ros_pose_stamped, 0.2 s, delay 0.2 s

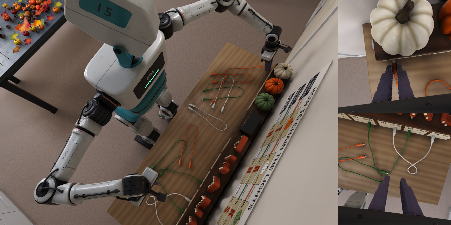R 368 -371 232, 6 0 -100, 0 -100 0, 26. L 563 536 41, 27 -2 -96, -5 -100 0, 12. Base. Camera 482 -269 1123, -24 23 -94, 84 53 -9
right_pose: {position: {x: 0.3682, y: -0.3709, z: 0.2320}, orientation: {x: -0.999, y: 0.001, z: -0.032, w: 0.001}}
right_gripper: {position: 0.0256}
left_pose: {position: {x: 0.5629, y: 0.5357, z: 0.0408}, orientation: {x: 0.990, y: -0.023, z: 0.138, w: 0.004}}
left_gripper: {position: 0.0117}
base: {forward: 0.0000, left: 0.0000, turn_left: 0.000}

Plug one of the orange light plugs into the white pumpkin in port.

right_pose: {position: {x: 0.3684, y: -0.3707, z: 0.2319}, orientation: {x: -0.999, y: 0.001, z: -0.032, w: 0.000}}
left_pose: {position: {x: 0.5704, y: 0.5349, z: 0.0406}, orientation: {x: 0.990, y: -0.023, z: 0.142, w: 0.003}}
left_gripper: {position: 0.0000}
base: {forward: 0.0001, left: 0.0000, turn_left: 0.000}
